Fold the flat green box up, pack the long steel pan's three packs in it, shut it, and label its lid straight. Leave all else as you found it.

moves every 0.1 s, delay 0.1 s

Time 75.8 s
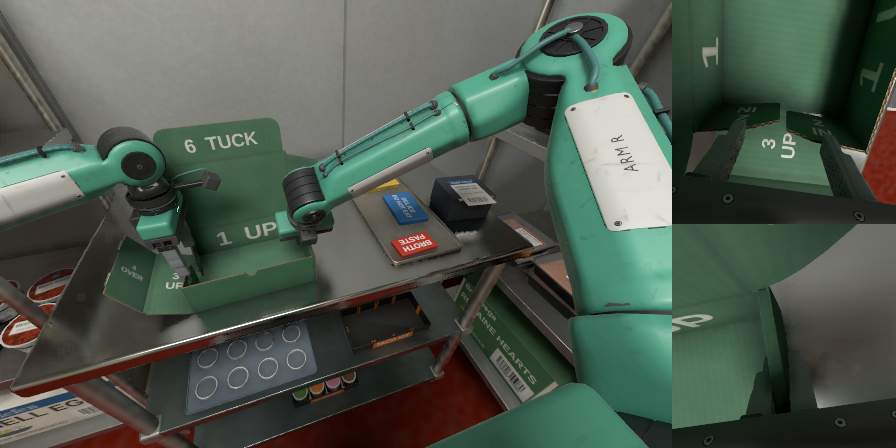C540 R482611366486589544595500530009e570517340 L426598340501600500529500404070e361547273 E482540

hold
R501508502
R501511502
R501513502
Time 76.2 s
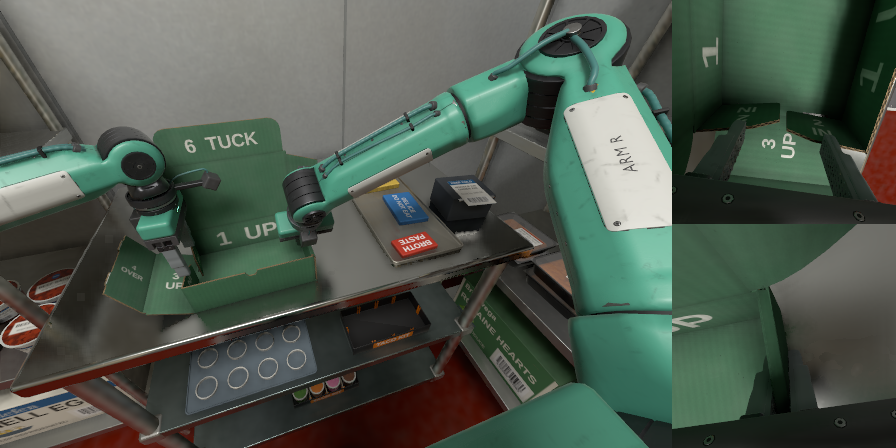C540 R482612366487589544595500530010e570518340 L426598340501600500529500404070e361547273 E482540

R501514502
R501515501
R501517501
R501519501
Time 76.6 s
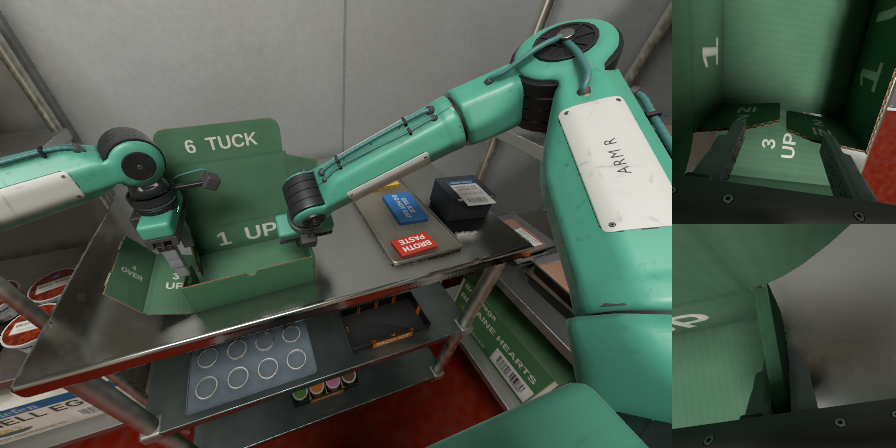C540 R482613367487589545596499530010e569519341 L426598340501600501529500404070e361547274 E482540

R501520501499501500500 L500512499
R501520502
R501519502
R501520502
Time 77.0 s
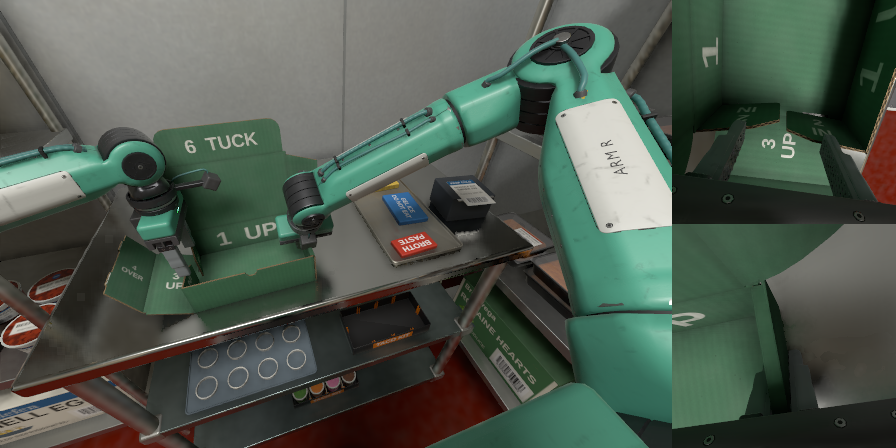C540 R482615367487589543596500529010e569520342 L426598340501600500529500404070e361547274 E482540

R501521503
hold
R501521503
hold
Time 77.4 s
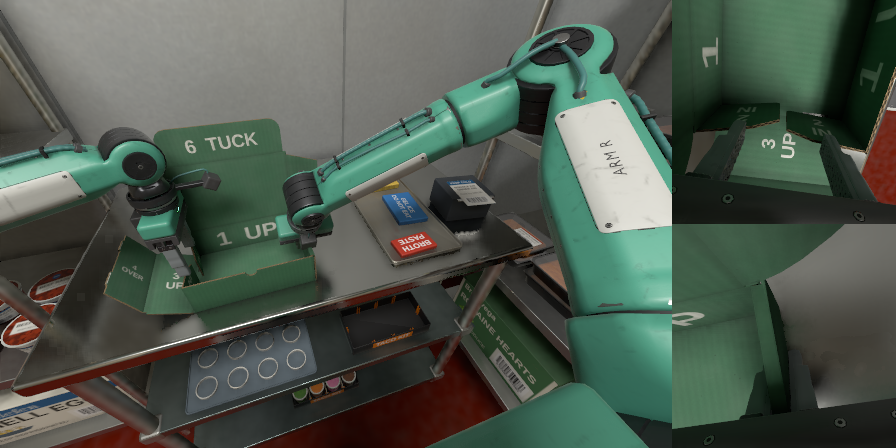C540 R482615367487590542596500529010e569520342 L426598340501600500529500404070e361547274 E482540

R501522503
hold
hold
hold
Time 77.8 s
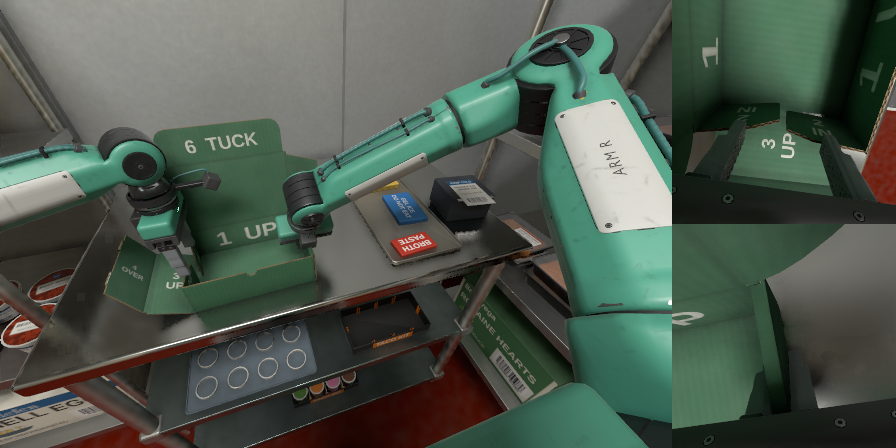C540 R482615367487590542596500529010e569520342 L426598340501600500529500404070e361547274 E482540

hold
hold
hold
L500503499
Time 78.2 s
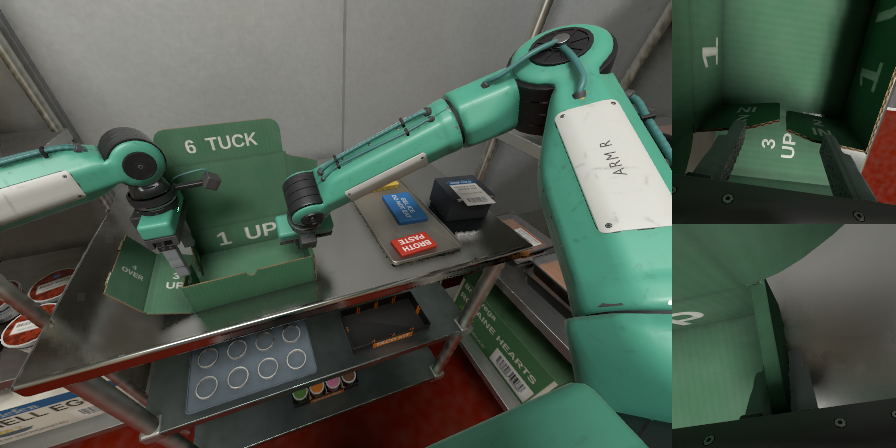C540 R482615367487590542596500529010e569520342 L426598340501600500529500404070e361547274 E482540

L499493499500498501460
L498482500500490499500
L497474502500480498500
L496476502499473497500e498486494
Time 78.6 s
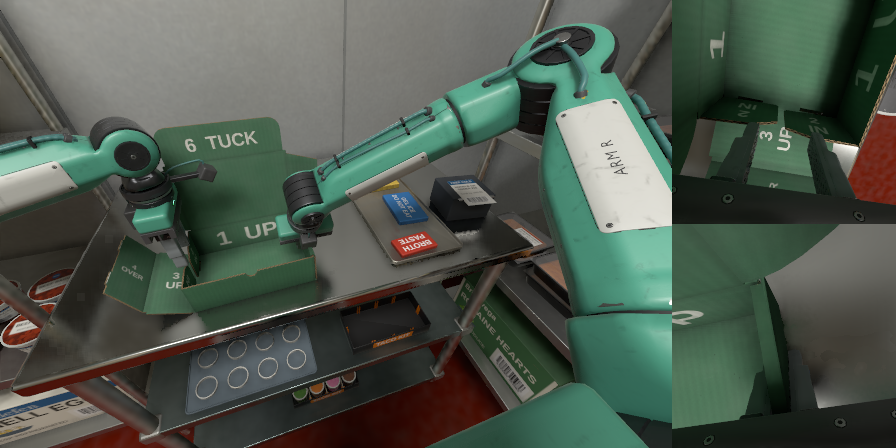C540 R482615366488590542596500529010e569520342 L426593340502600500539499408035e361546274 E482540

L496481501499470496500
L495485501499469496500
L494487500498468497470
L492489500498468497500
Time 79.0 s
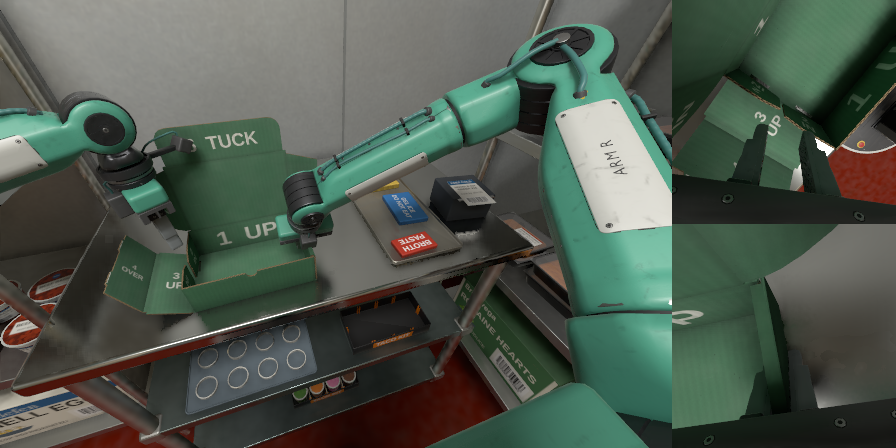C540 R482615366488590542596500529010e569520342 L424585340507600501575495433029e360541271 E482540

L490491499498468497500e494494489
L488493498498468497500e493493487
L486494497497468498500
L485496497497469498500
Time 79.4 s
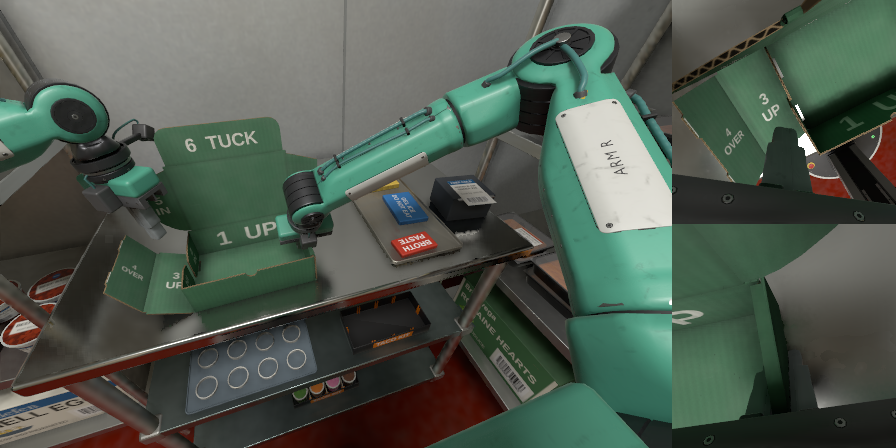C540 R482615366488590542596500529010e569520342 L419581338511599502596490475000e357539266 E482540

L483498497497469498500
L475501494497471498500
L465504491497475498500e485503473
L456510488498485498500e482507466
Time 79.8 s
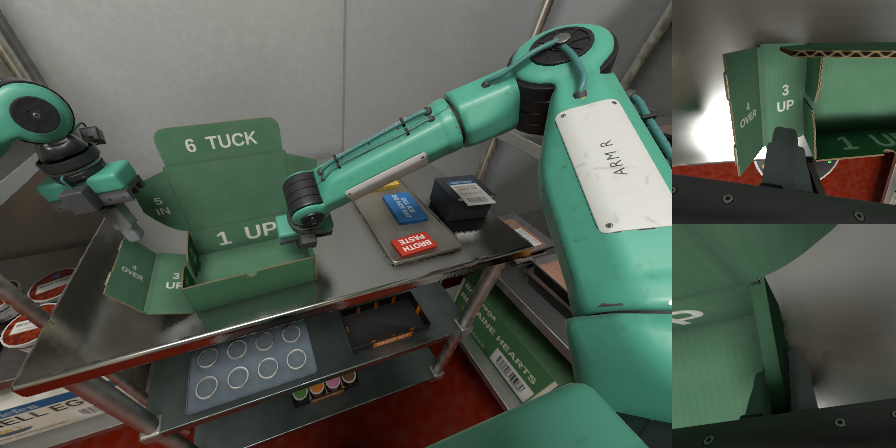C540 R482615366488590542596500529010e569520342 L410580336512599503597487519000e353539260 E482540

L453517487500494498500e482514465
L462532489501499497500e484520469
L475545494501500495500e488523477
L491554498501501494500e492526486
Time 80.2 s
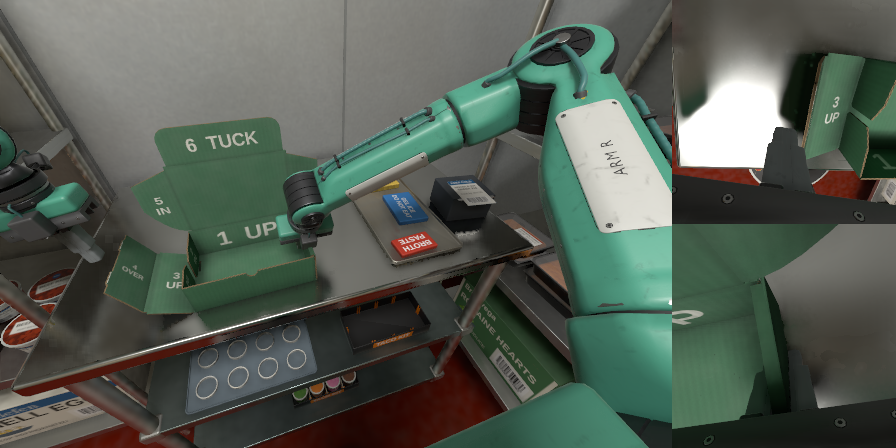C540 R482615367488590542596500529010e569520342 L393590331517598505594483528000e346544246 E482540

L503555501502501492500e495526492
L518547506504500487500e497525496
L528534509505499483500e499521499
L528517509504500487500
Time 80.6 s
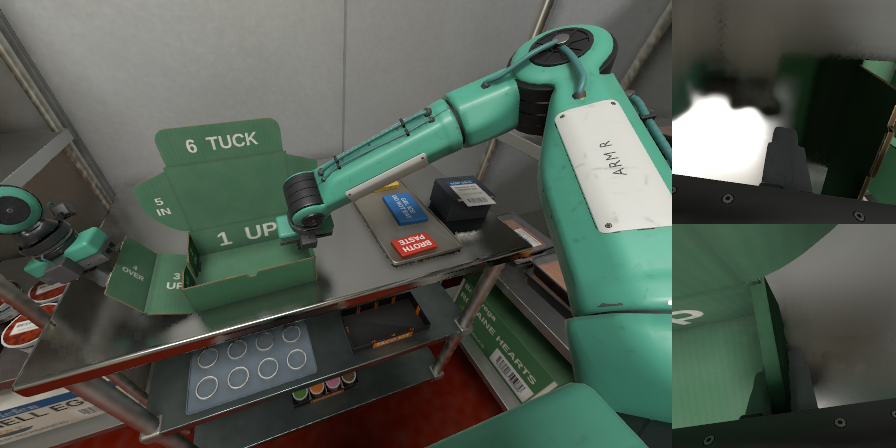C540 R482615366488590542596500529010e569520342 L396612331532594508590467527000e343555242 E482540

L522501507502500493500
L517486506501500498500
L513476505
L515471506500500499500
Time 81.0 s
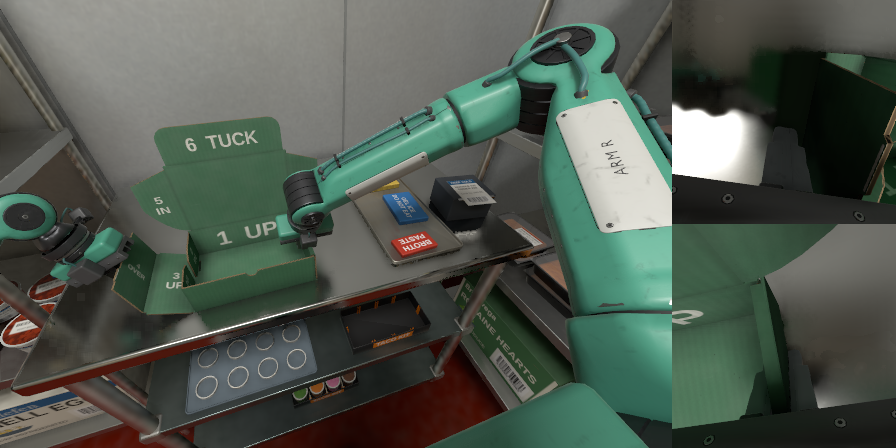C540 R482615366488590541596500529010e569520342 L405610334541591511587458526000e344558243 E482540

L520472507501500497510
L524477509502500495500
L527483509501500493539e504497511
L528489509501500493500e505496512
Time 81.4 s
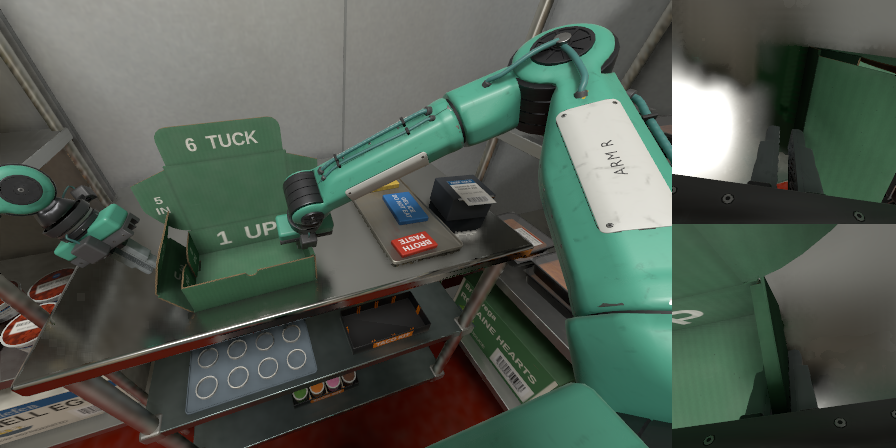C540 R482615366488590541596500529010e569520342 L413599337545588513585453525020e345555247 E482540

L527494509501500495522e505500513
L524498508e506500514
L520499507
L513500505
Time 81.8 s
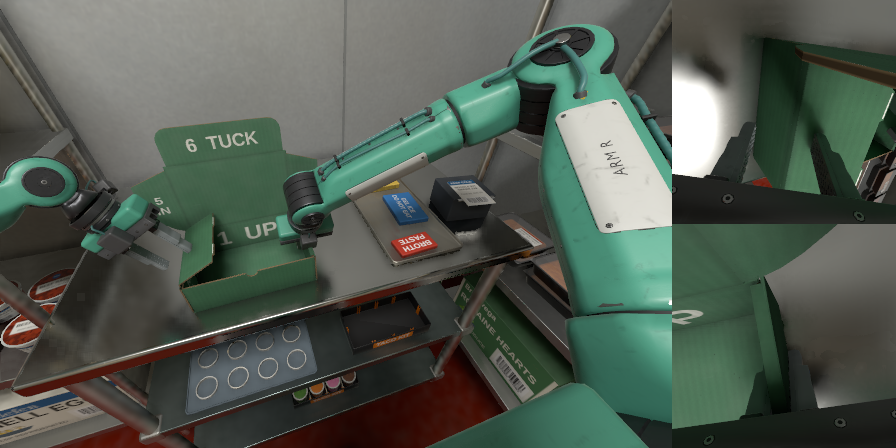C540 R482614366488590541596500529010e569519342 L424596340550585514582448525052e348553253 E482540

hold
hold
hold
hold
L500501501500500500500
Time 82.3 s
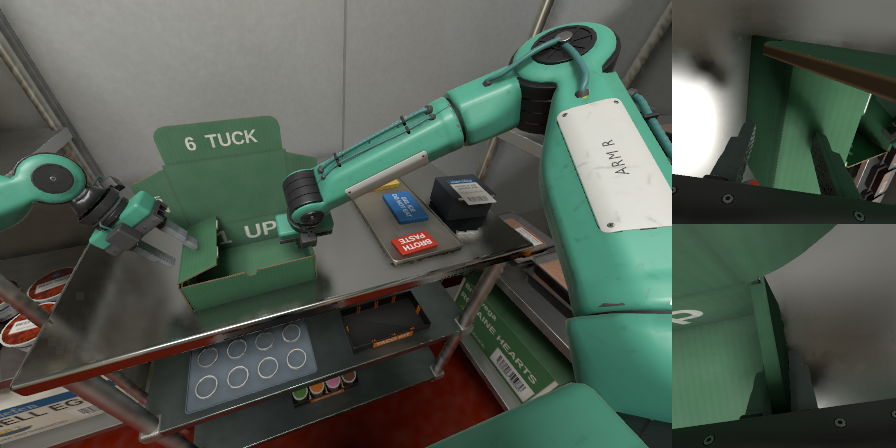C540 R482614366488590541596500529010e569520342 L426596340550585514582448525052e349553255 E482540

L500503502
hold
hold
L500501502
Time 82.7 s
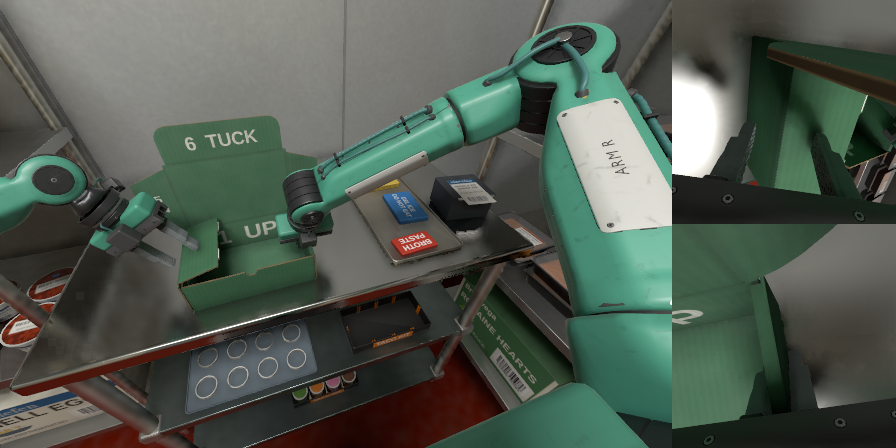C540 R482614366488590541596500529010e569520342 L426596341551585514582448524052e349553255 E482540

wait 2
L508505503500500502513
L514508505500499504505
L513509507502499509500
L506508508504498514497
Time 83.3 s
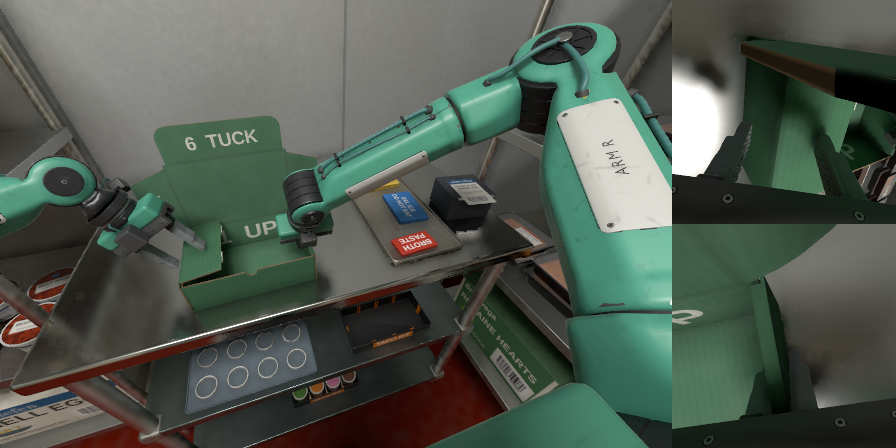C540 R482614366488590541596500529010e570520342 L429598341548586514583450525057e350553257 E482540

L501509507504498517500
L499510508504497518494
L497511509505497518500
L497511510506498519490
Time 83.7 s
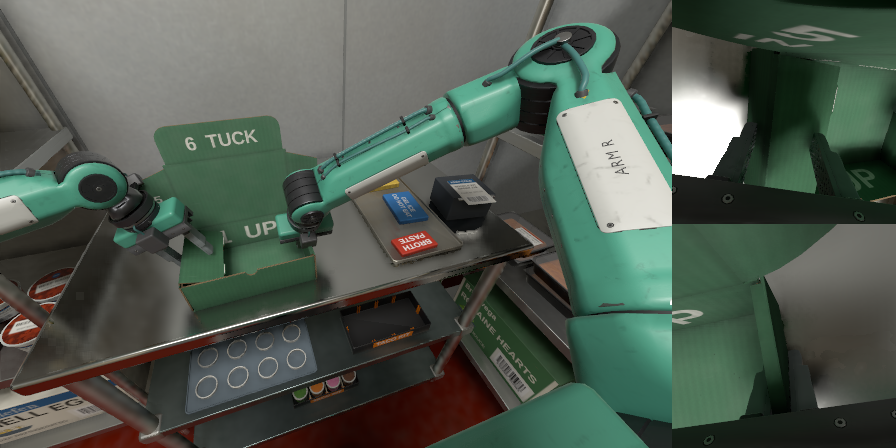C540 R482614367488590541596500529010e569520342 L429601344527594521591468526049e354548264 E482540

L496512510507498519500e513486517
L497512510507498518490e513486516
L496512509508498514492
L497512508509499510490
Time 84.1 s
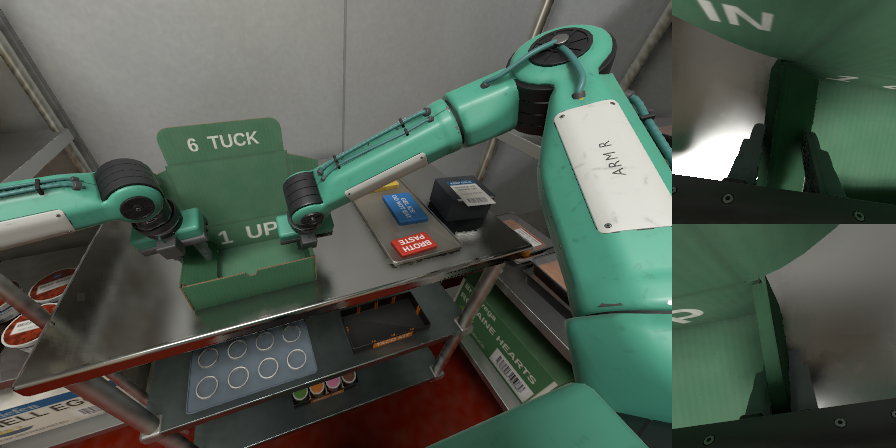C540 R483615367489590541596499528010e569520342 L427605347498595530596493528032e359542270 E482540

L494512507510500506500
L493512506509500504483
L495512506
L496512506501501500490
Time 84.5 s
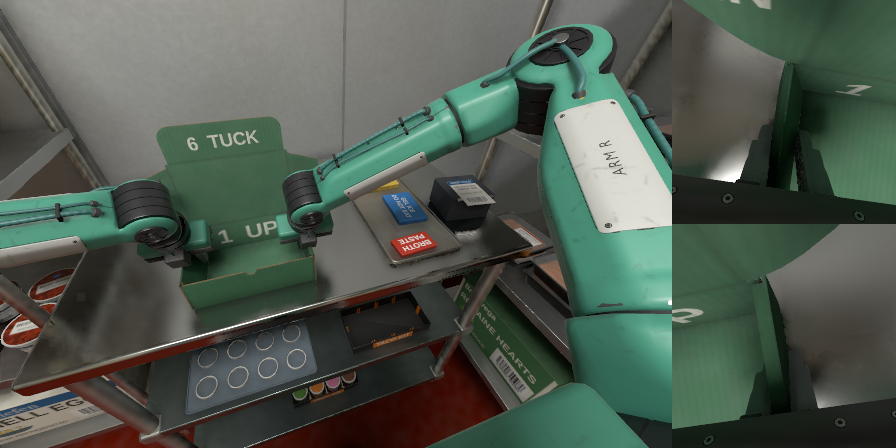C540 R482615367489590541596499528010e569520343 L424608349487590543596500530019e359542271 E482540

R499522503 L496512505
L498511504500501499495
hold
hold
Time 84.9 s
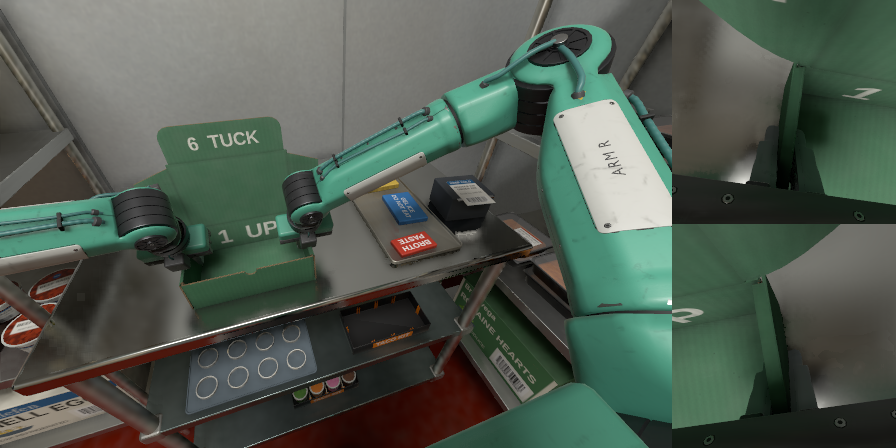C540 R482615367489590541596499528010e568520343 L423609349486589544596500530010e358543271 E482540

hold
hold
L500508503
hold
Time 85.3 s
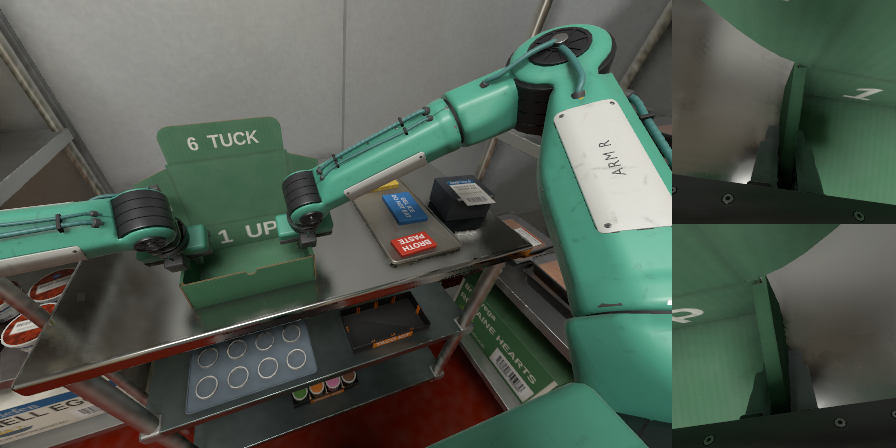C540 R482615367489590541596499528010e569520343 L423610349486589544596500529010e358543270 E482540

hold
L500507503
L500509503
L500512503
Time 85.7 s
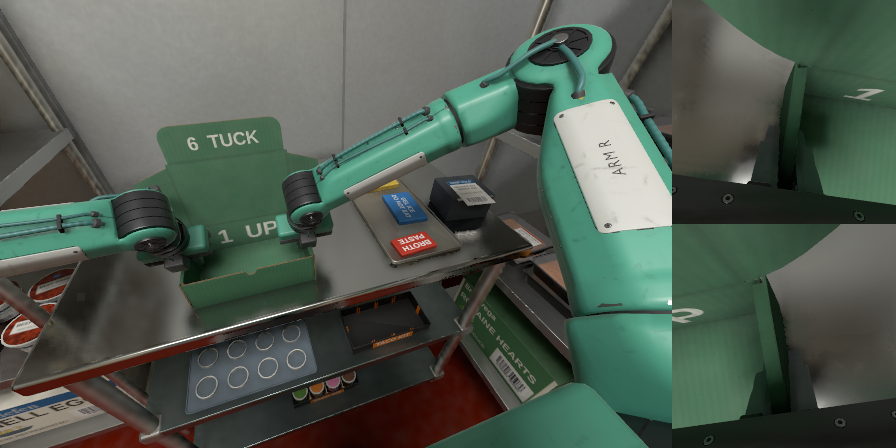C540 R482615367489590541596499528010e569520342 L423610349486589544596500530009e358543270 E482540

L500514503
L501515502
L501515502
L501516501
